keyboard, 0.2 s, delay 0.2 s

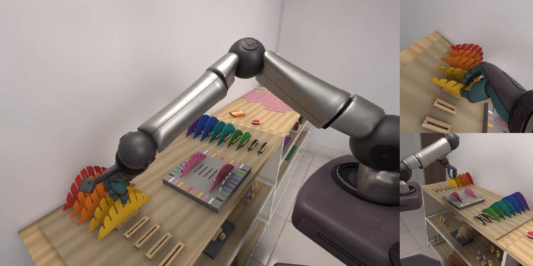R -245 418 405, -4 100 3, -79 -5 61, 13, tips 15 33 124, 24 61 126, 6 61 126, -10 40 66, -22 39 59. Base. Camera 524, -2 48 88, 100 5 0

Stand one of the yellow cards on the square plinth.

> r1 s1 q1 x6 thumb 0 5 0 index 0 -5 0 middle 0 -6 0
